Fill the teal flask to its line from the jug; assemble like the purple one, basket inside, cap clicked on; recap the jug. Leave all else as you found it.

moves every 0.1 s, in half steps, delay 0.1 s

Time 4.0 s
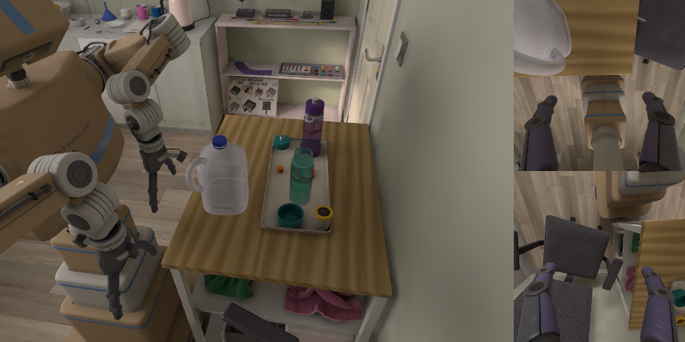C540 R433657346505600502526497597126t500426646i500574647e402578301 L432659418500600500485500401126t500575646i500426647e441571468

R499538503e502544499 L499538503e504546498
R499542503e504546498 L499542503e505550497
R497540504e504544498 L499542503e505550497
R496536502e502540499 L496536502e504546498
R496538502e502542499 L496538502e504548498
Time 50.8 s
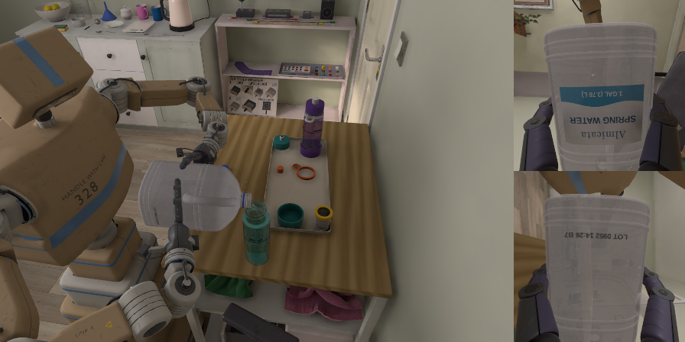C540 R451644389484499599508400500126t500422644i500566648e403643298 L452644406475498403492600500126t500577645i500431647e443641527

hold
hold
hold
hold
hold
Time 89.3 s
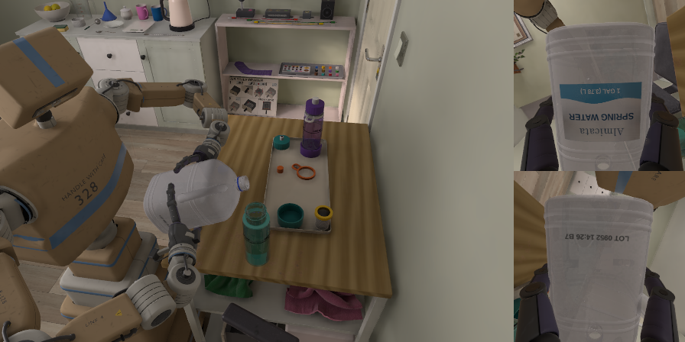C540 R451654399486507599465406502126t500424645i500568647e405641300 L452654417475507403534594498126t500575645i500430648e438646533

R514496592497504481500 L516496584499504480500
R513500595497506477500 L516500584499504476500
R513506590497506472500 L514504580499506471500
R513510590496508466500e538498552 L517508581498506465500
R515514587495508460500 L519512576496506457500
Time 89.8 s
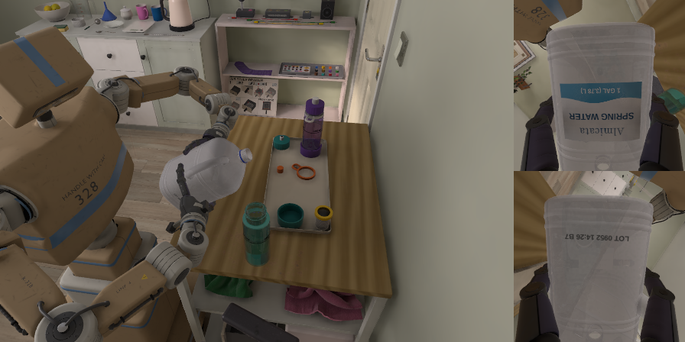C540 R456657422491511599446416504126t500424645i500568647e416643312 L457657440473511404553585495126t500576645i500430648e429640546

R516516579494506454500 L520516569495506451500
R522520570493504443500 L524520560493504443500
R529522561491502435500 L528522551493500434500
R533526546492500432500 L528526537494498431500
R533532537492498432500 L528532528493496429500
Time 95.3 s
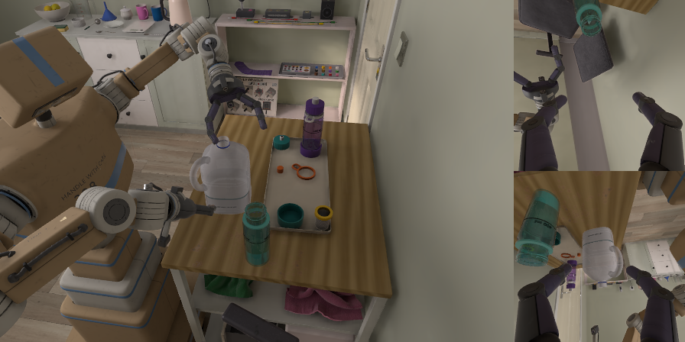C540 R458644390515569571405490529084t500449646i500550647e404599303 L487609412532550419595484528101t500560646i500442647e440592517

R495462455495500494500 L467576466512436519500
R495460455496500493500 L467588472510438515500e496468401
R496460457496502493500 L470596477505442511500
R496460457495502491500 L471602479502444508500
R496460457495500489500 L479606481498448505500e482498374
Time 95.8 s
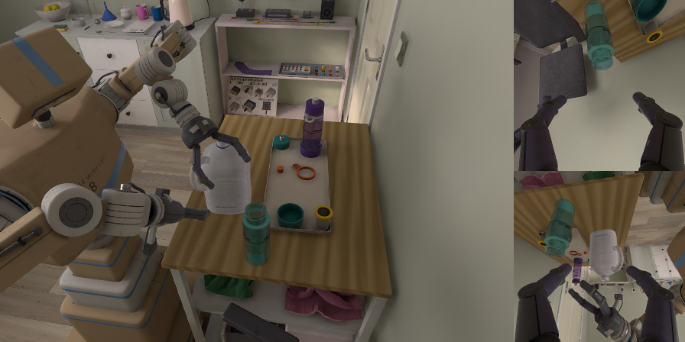C540 R457634377520571568405497531084t500449646i500550647e395595299 L480633404561562451567492574102t500560646i500441646e440583494

R497460459494498488500 L492610484495452503500e472500375
R495462464491498487500 L508602485493462499500e484526394
R497466472489500488500 L521590485489472497500e503552422
R500474482488500490500 L529570487488484495500
R501482493488500495500 L529540490490494494500
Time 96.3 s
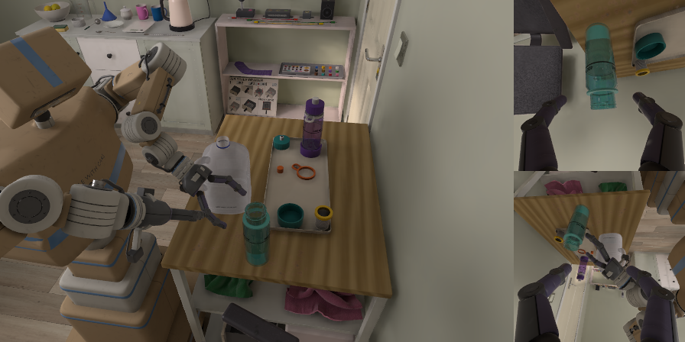C540 R457625366528572563405510530084t500449646i500550647e388591297 L482660399575560471538497593102t500560646i500441646e436588465

R497488499 L516518496494498496500e516532496
L503504501
hold
hold
R499498503
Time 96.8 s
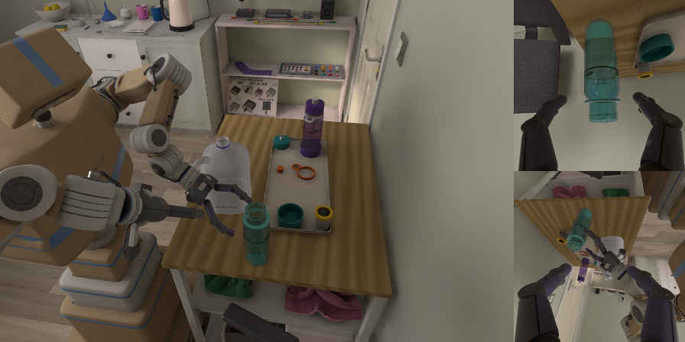C540 R457623365529575560405513530084t500449646i500550647e387588299 L485664397576557470536500593102t500560646i500441646e439595463

hold
R498498505
R500498509 L498498505
hold
L498498505
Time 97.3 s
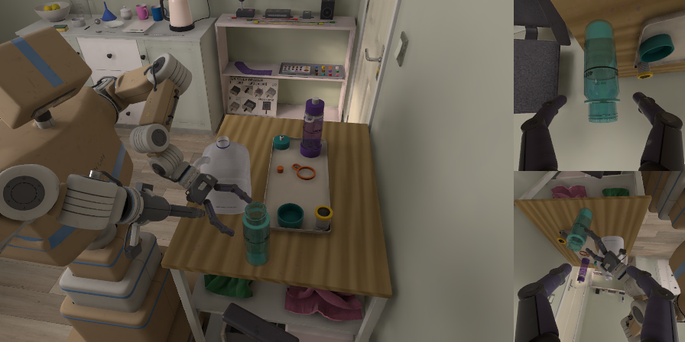C540 R457623366529575560405513530084t500449646i500550647e388588299 L485664398576557470536500593102t500560646i500441646e439595463

hold
hold
L514508497t500494500i500505500
L529520492
L533524490t500494500i500505500
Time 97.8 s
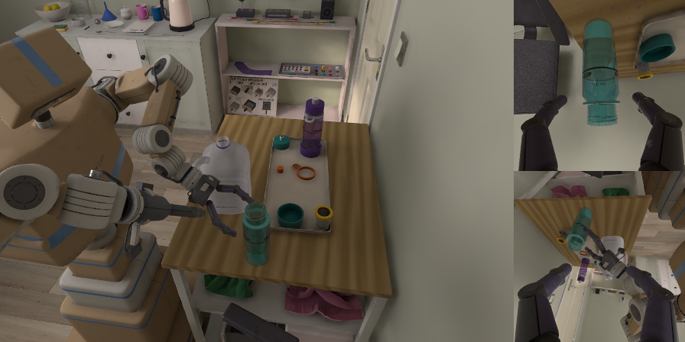C540 R457623366529575560405513530084t500449646i500550647e388588299 L487666397576558471536500593097t500557646i500443646e440596463

L530520489t500493501i500512501
L525516492t500499500i500502500
L519514493t500496500i500512500
L512508496t500484499i500527497
L504502500t500498500i500504500
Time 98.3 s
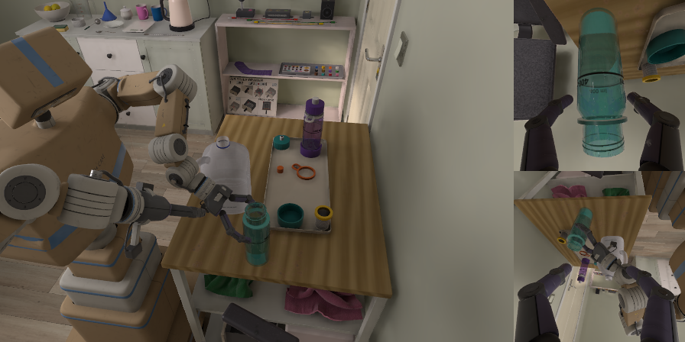C540 R457623366529575560405513530084t500449646i500550647e388588299 L495672394576558471536499593080t500550646i500454647e442602462

Lt500503500i500505500
Lt500492499i500518497
Lt500475497i500539489
Lt500463492i500550479
R497498504
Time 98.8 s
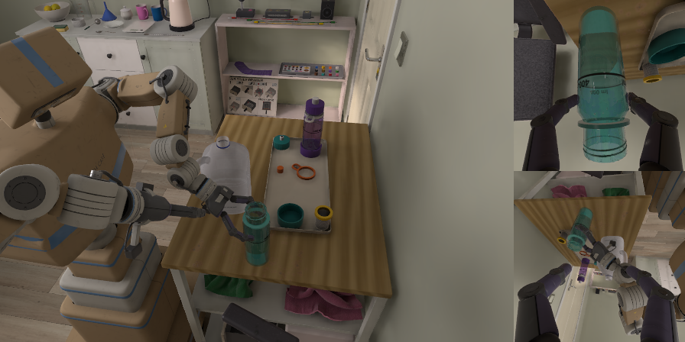C540 R457623366529575560405513530084t500449646i500550647e388588299 L495672394576557470536500593066t500546646i500463646e442603462

Lt500462490i500551477
hold
Li500552477
Lt500463491
L497488504
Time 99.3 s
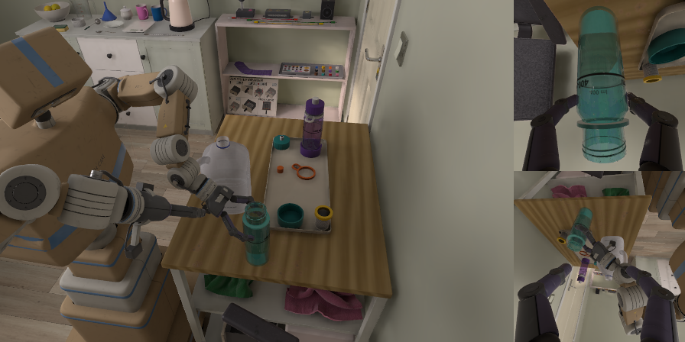C540 R457623366529575560405513530084t500449646i500550647e388588299 L495672394576557470536500593065t500545646i500463646e442603462

L498476505500502500500
L503466505500504500500
L505460509500508500500
L511446517499516498500e507466548
L520432526497524499500e509458574
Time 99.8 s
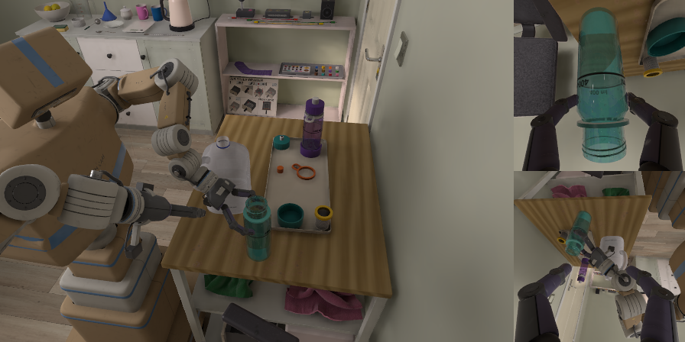C540 R457623366529575560405513530084t500449646i500550647e388588299 L497665395575558467541499591065t500545646i500463646e442599465

L532426535498532501500
L544420547500542500500
L553434560500544500500
L562452572499540498500
L566482585499530498500
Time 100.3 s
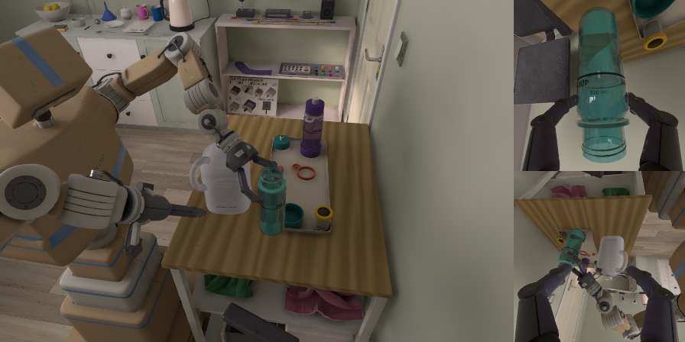C540 R457623366529575560405513530084t500449646i500550647e388588299 L508649406559558444568500573065t500545646i500463646e445592492

L566508594499522498500e507536571
L550532589498518501500e508542554
L534544575498516501500e508542541
L518548547499514498500
L507542523499514498500
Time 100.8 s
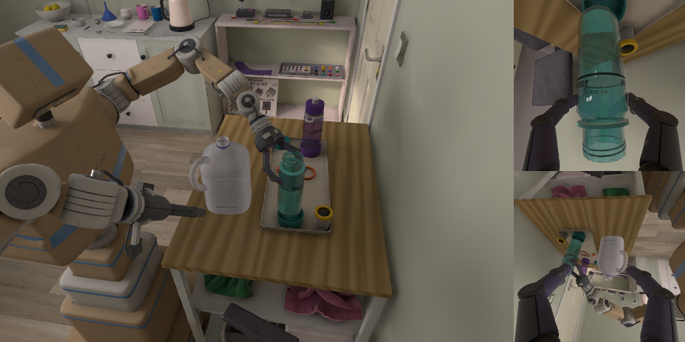C540 R457623366529575560405513530084t500449646i500550647e388588299 L521655427548558434581501558065t500545646i500463646e446600511

L499524507
L496504502500502500500
L496494500
hold
hold
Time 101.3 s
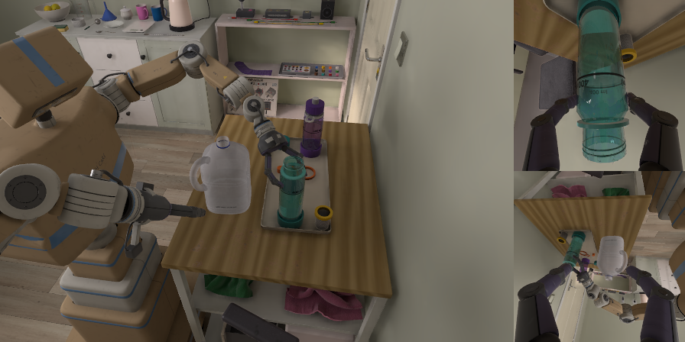C540 R457623366529575560405513530084t500449646i500550647e388588299 L522661429544558431584500554065t500545646i500463646e448605513

hold
L497494499
hold
hold
hold
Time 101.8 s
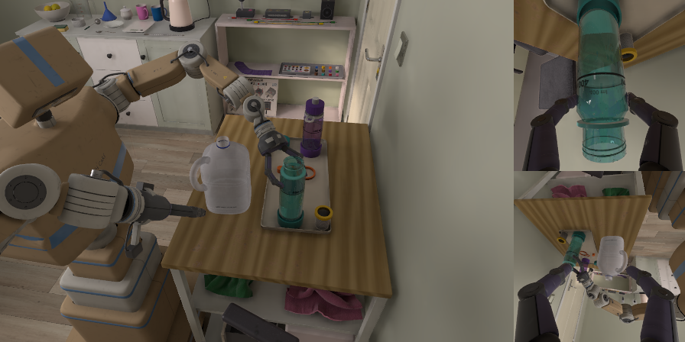C540 R457623366529575560405513530084t500449646i500550647e388588299 L522660428544558431584500554065t500545646i500463646e448605512

L496508502
L496520502
L499526503
L499524503
L495526503
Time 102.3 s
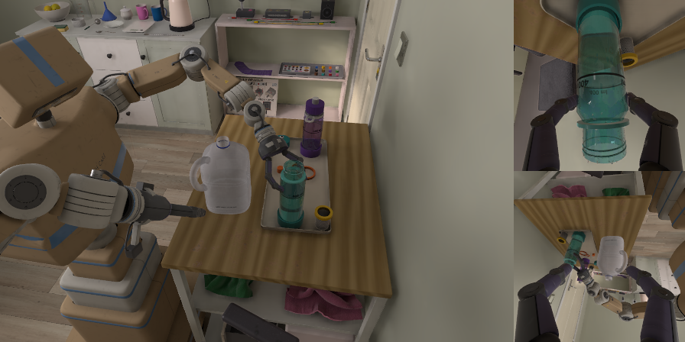C540 R457623366529575560405513530084t500449646i500550647e388588299 L522664428544557431584500554065t500545646i500463646e448608512

L495538503
L496546502
L496550502
L495540503
hold
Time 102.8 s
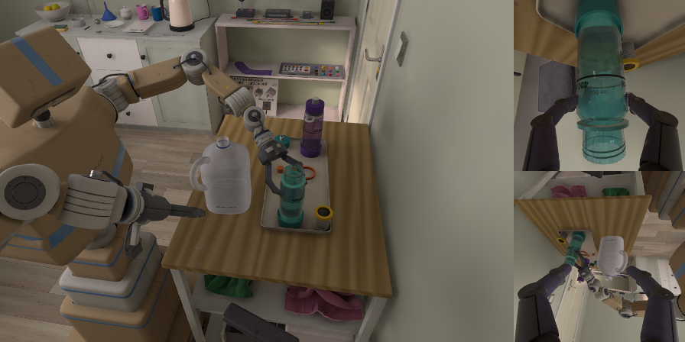C540 R457623366529575560405513530084t500449646i500550647e388588299 L522669428545556430584500554065t500545646i500463646e449611512

L495522503
hold
hold
L495524503
L495530503
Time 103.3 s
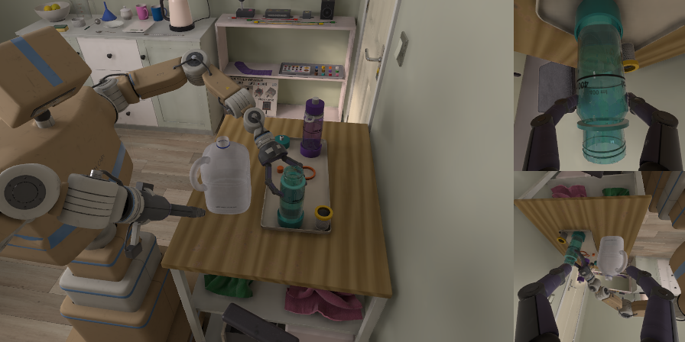C540 R457623366529575560405513530084t500449646i500550647e388588299 L522670428545556430584499554065t500545646i500463646e449612512

L495534503
L495534503
L496538505
L496542505
L501498502500500500500
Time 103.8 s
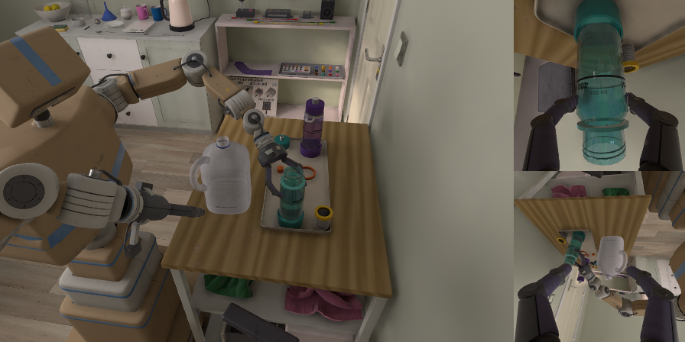C540 R457623366529575560405513530084t500449646i500550647e388588299 L522670428546555430584499554065t500545646i500463646e450613512

hold
L500500500
hold
hold
hold
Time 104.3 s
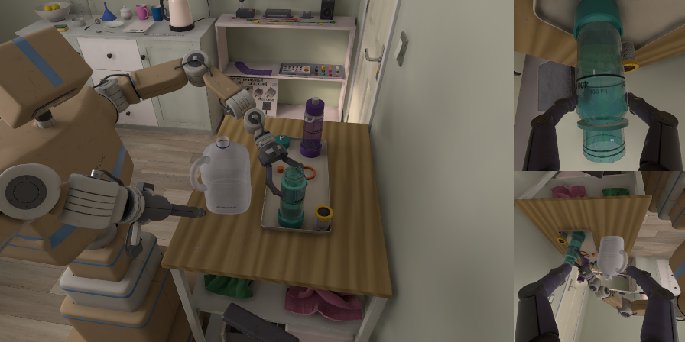C540 R457623366529575560405513530084t500449646i500550647e388588299 L523670428546555430584499554065t500545646i500463646e449613513

L498498501
L497486499
L498470496
L499444489
L497428481499498498500
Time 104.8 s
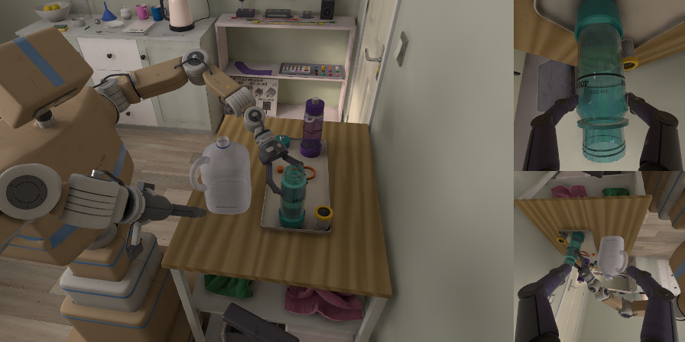C540 R458623366529575560405513530084t500449646i500550647e388588299 L523667427545555430584499554065t500545646i500463646e449611513

L497420468499496498500
L499428462500494500500
L497442463500494500500e498468461
L494458471500494500500e499476467
L493476486499496498500e500488482
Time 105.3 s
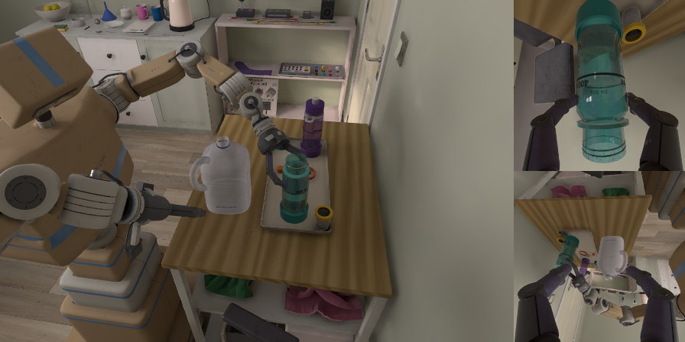C540 R457623366529575560405513530084t500449646i500550647e388588299 L523650419548555432582499558065t500545646i500463646e448602507

L495488498499498498500
hold
hold
hold
hold
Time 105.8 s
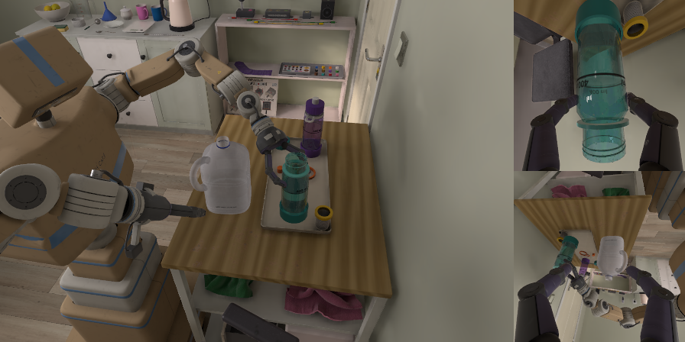C540 R457623366529575560405513530084t500449646i500550647e388588299 L522649417550555433581499559065t500545646i500463646e448600505

L497496504
hold
hold
L496496502
hold
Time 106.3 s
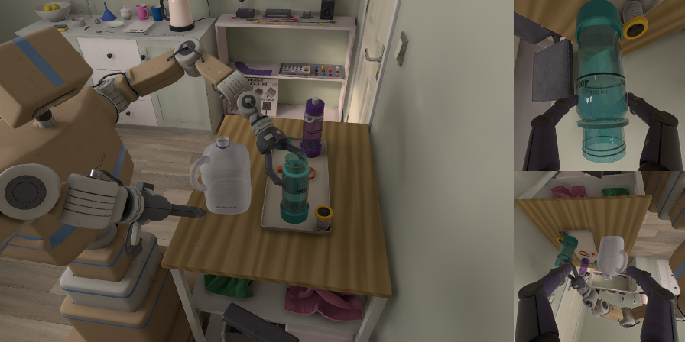C540 R457623366529575560405513530084t500449646i500550647e388588299 L522649417550555433581499559065t500545646i500463646e448600505

hold
B500502503
B500511513
B499524528
B498537544
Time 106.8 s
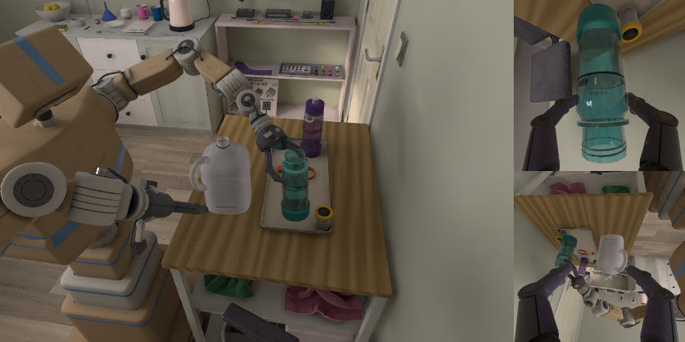C540 R459623370527574561405513527084t500449646i500550647e390588301 L523649423551555434579499561065t500545646i500463646e447600508

B498547555
B497555565
B497558569
B497556568
B497551561
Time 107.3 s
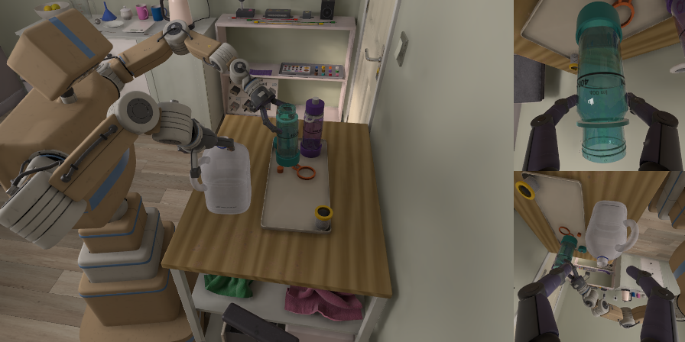C540 R470623422513575565401513505084t500449646i500550647e416588335 L520649488565555447564499577065t500545646i500463646e429600550

B497542551
B498532538
B499518521
B502508511
B507510516
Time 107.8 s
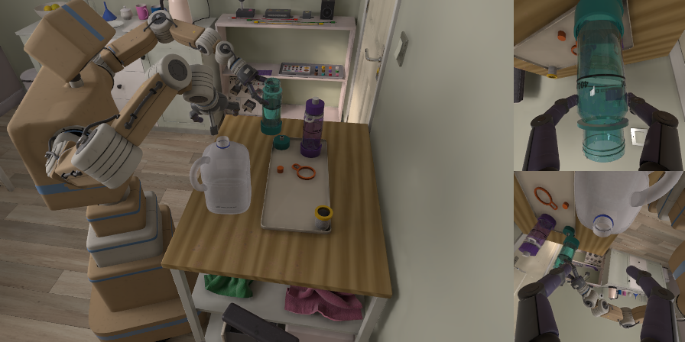C540 R470623455504575566401513491084t500449646i500550647e431588365 L510649527572555457552499585065t500545646i500463646e409600578

B514521530
B520532546
B526541559
B529547566
B529549569
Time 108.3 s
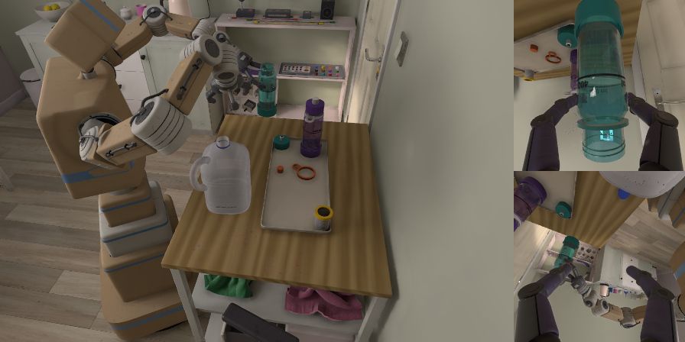C540 R477623490493575566404513476084t500449646i500550647e450588391 L506649568577555469538499592065t500545646i500463646e398600599

B527546566
B525542560
B521534550
B515524535
B508512518
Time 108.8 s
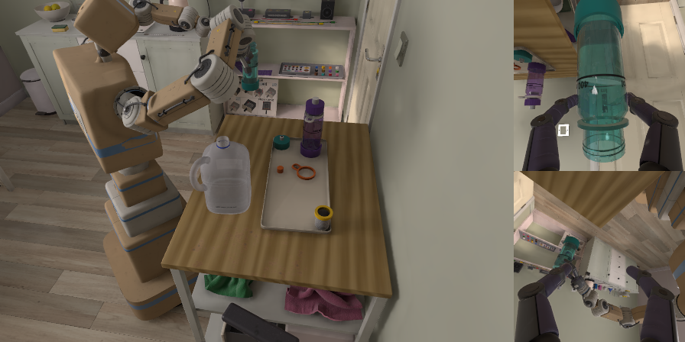C540 R476623540479575563411513455084t500449646i500550647e472588439 L487649622582555486517499598065t500545646i500463646e375600630

hold
hold
hold
hold
hold
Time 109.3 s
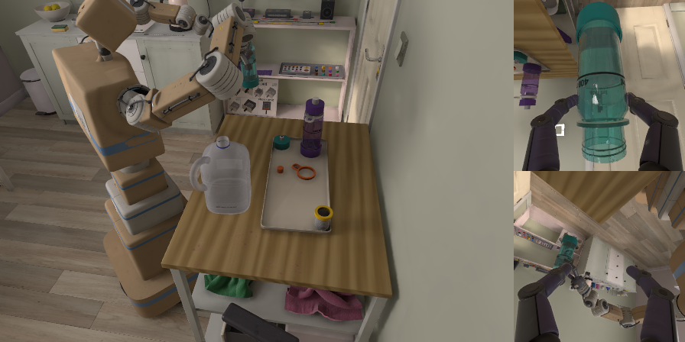C540 R476623542478575563412513454084t500449646i500550647e475588446 L486649624583555487516499599065t500545646i500463646e371600634

hold
hold
hold
hold
hold
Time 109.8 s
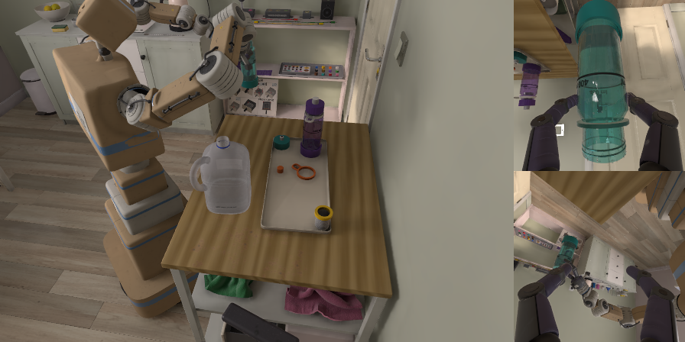C540 R476623543478575563412513454084t500449646i500550647e475588446 L486649625583555487516499599065t500545646i500463646e371600634

hold
hold
hold
hold
hold
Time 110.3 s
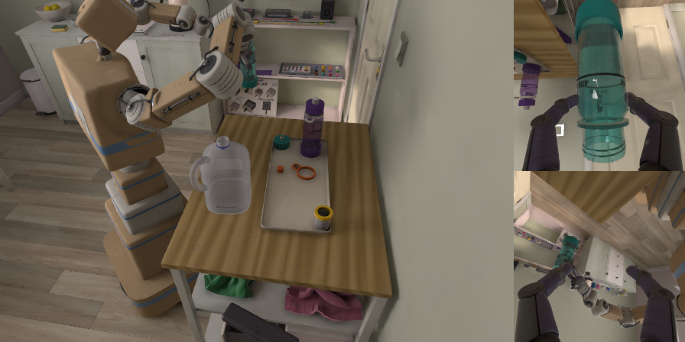C540 R476623543478575563412513454084t500449646i500550647e475588446 L486649625583555487516499599065t500545646i500463646e371600634

hold
L495486496
L493480490
L490478480
L487482471
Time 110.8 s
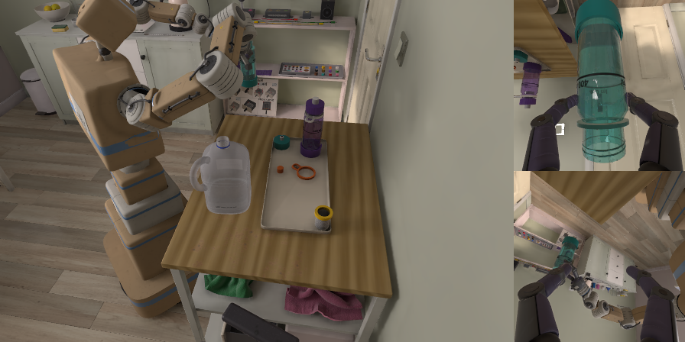C540 R476623543478575563412513454084t500449646i500550647e475588446 L485647624583555487516499599065t500545646i500463646e371599634

L482486455500502500500
L476490436500504500500
L470494412500504500500
L464498390500506500500e506482486
L461502381500510500500e513478477
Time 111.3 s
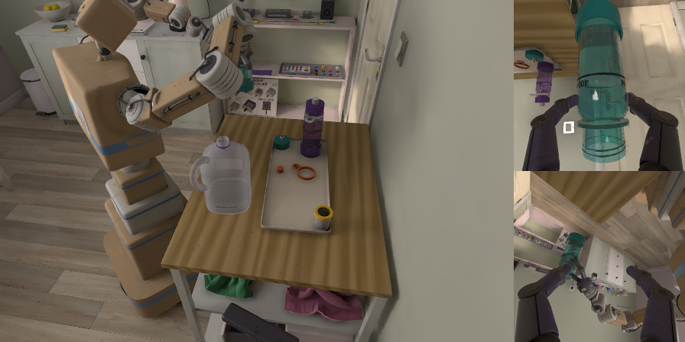C540 R476623543478575563412513454084t500449646i500550647e475588446 L480646606582555486518499598065t500545646i500463646e369595633

L463502380500512500500
L467502375498520501500
L471504378500528500500
L476522384500530500500e537512476
L479544394500528500500e544524475
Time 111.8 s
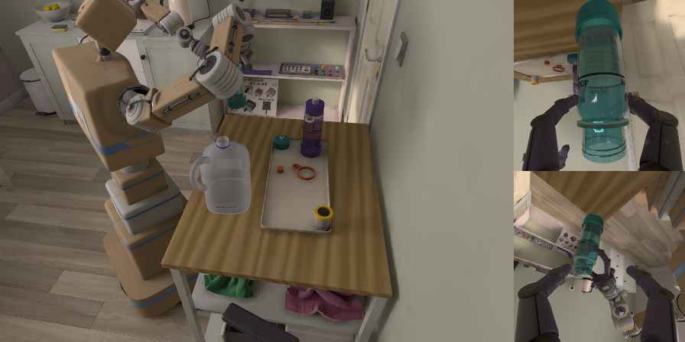C540 R476623542478575563412513454084t500449646i500550647e475588446 L472648573579555472534499594065t500545646i500463646e374591627

L481562402498524501500e550538474
L482564417499516498500e548546475
L483558432499512498500e541544479
L485548449500510500500e533538481
L490532467500508500500e522528486
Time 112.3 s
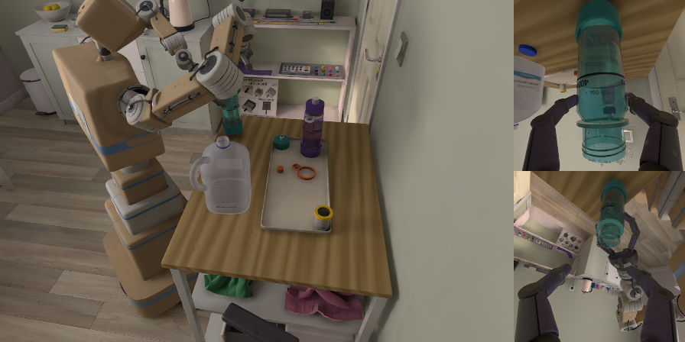C540 R476623543478575563412513454084t500449646i500550647e475588446 L468665550573555459550499587065t500545646i500463646e386600620

L492520480500506500500e512520494
L495516489500506500500e508518498
L494514492499506498500e506516499
L495506496e504512500
hold
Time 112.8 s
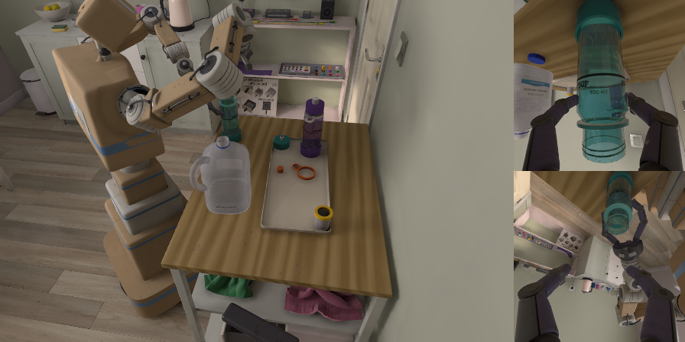C540 R476623543478575563412513454084t500449646i500550647e475588446 L467671545571554455555499584065t500545646i500463646e390605618

L494500501
hold
R497498499
R501508488496506502500
R506518472495512503500
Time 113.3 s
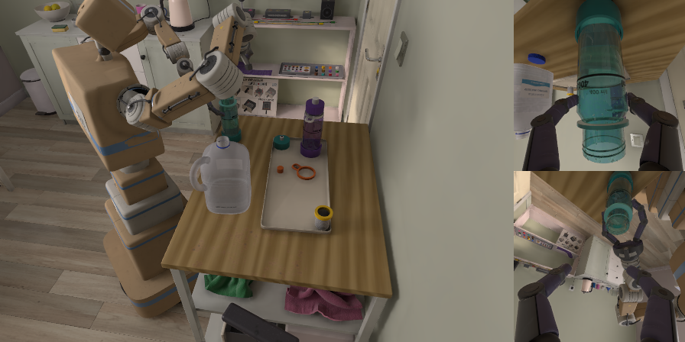C540 R476624542478575563412513454084t500449646i500550647e475588446 L467671545571554455555499584065t500545646i500463646e390606618

R518528452491518505500
R534538435490522507500
R548546423488528511500
R560554415485534514500
R570558417483542520500
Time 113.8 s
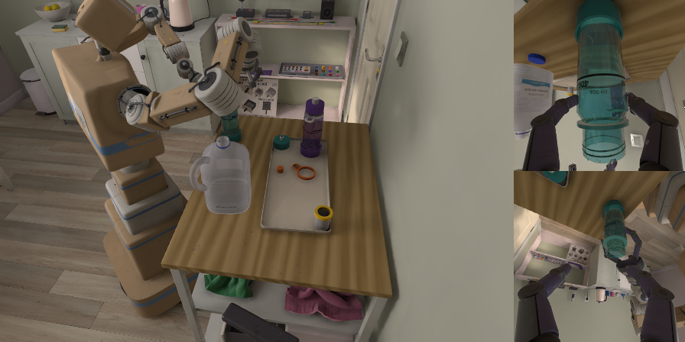C540 R486634526485579560404502473084t500449646i500550647e474594436 L467671545571554455555499584065t500545646i500463646e390606618

R573558424482552527500
R574560439479564533500e504512498
R577560449475574535500
R583558455476580532500
R584558457476578528500
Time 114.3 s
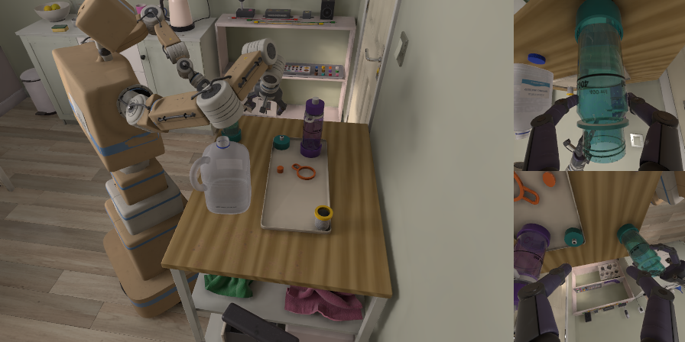C540 R507651508493585551408474530084t500449646i500550647e475600432 L467671545571554455555499584065t500545646i500463646e390606618

R588558448476572519500
R589556441476566510500
R585560438472566503500
R576564443470566499500
R563574452471572497500
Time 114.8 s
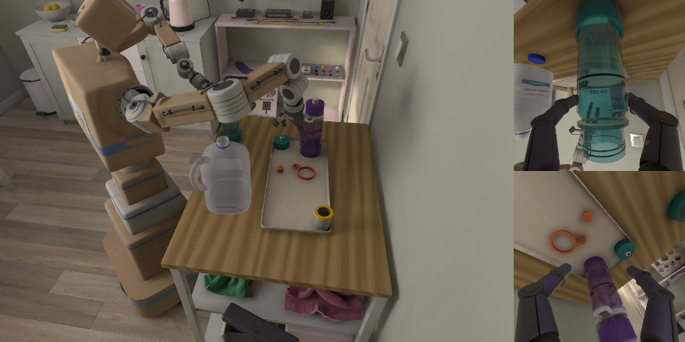C540 R531668493507595531449476583084t500449646i500550647e480602440 L467671545571554455555499584065t500545646i500463646e390606618

R548580462472580494500e520522544
R528574476475578490500
R515564490480572488500
R506550499487556489500
R500534500491540491500
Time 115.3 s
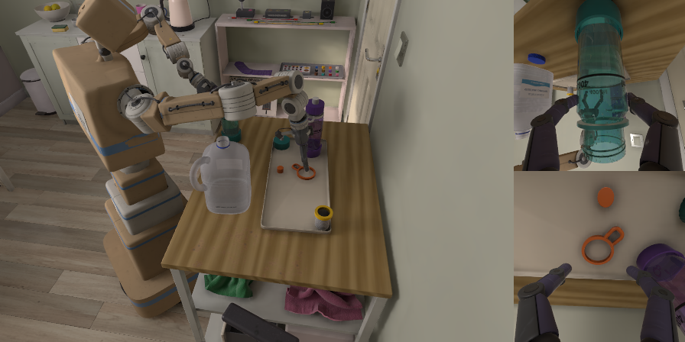C540 R541689484523597499513498599084t500449646i500550647e484608450 L467671545571554455555499584065t500545646i500463646e390606618

R496518502495522496500
R496502502499508498500
hold
hold
hold
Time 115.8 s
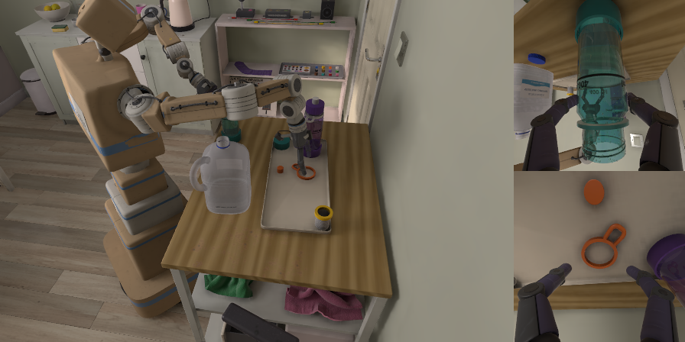C540 R541692484525597493527500596084t500449646i500550647e486611454 L467671545571554455555499584065t500545646i500463646e390606618

hold
hold
R496496497
hold
hold
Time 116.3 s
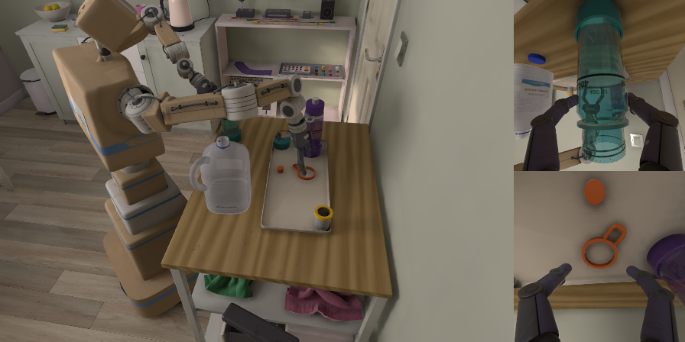C540 R541692484525597493527500596084t500449646i500550647e486611454 L467671545571554455555499584065t500545646i500463646e390606618

R496496500
hold
R496504500
R496522500
R497532499
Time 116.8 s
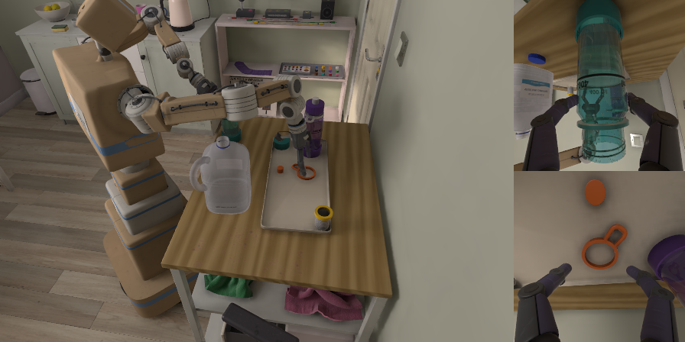C540 R541694484525597493527500596084t500449646i500550647e486611454 L467671545571554455555499584065t500545646i500463646e390606618

R497530499499500498500
R497524499
R496520500
R496514502t500504500i500496500
R498506501
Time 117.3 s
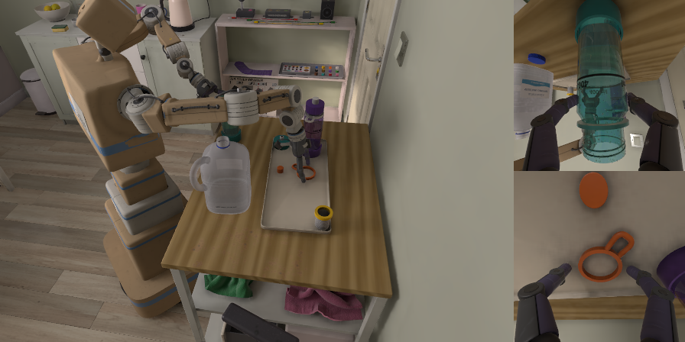C540 R541702484525597493527500596084t500449646i500550647e486616454 L467671545571554455555499584065t500545646i500463646e390606618

R497500499t500504500i500495500
R496500497t500503500i500495500
hold
Rt500497500i500495500
hold
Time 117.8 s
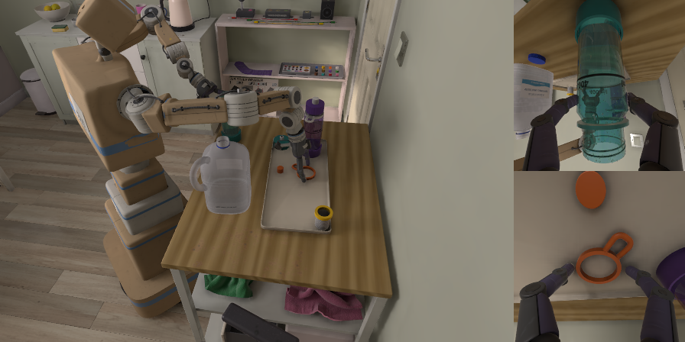C540 R542702484525596494526499596078t500454646i500548646e487616454 L467671545571554455555499584065t500545646i500463646e390606618

Ri500495500
Ri500494500
Rt500503500
Rt500507500i500489500
Rt500508500
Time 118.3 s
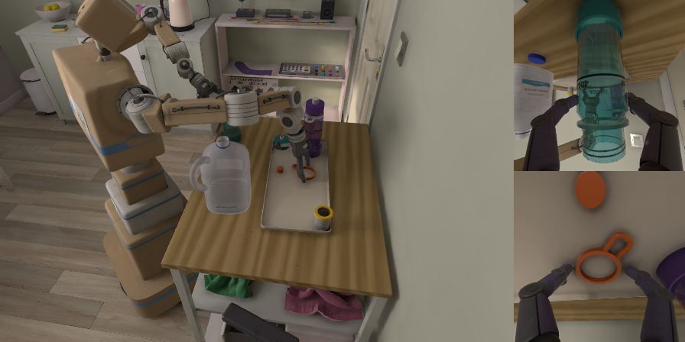C540 R542702484525596494527499596078t500452646i500547646e487616454 L467671545571554455555499584065t500545646i500463646e390606618

Ri500489500
Rt500507500i500490500
Rt500507500i500490500
Ri500489499
Rt500507499
